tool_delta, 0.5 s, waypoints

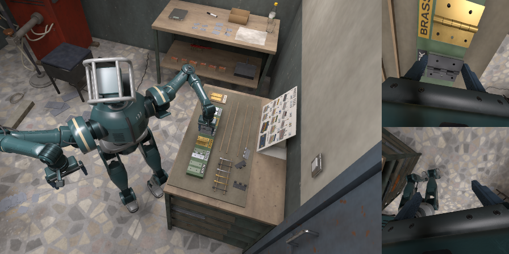R -462 967 441, 0 100 0, -83 0 -56, 110. L 163 1254 936, 0 100 0, -96 0 28, 74. Base. Camera 1317, 4 79 61, 100 -5 0

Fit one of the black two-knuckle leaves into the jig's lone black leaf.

L500500506500500500485 B500500500
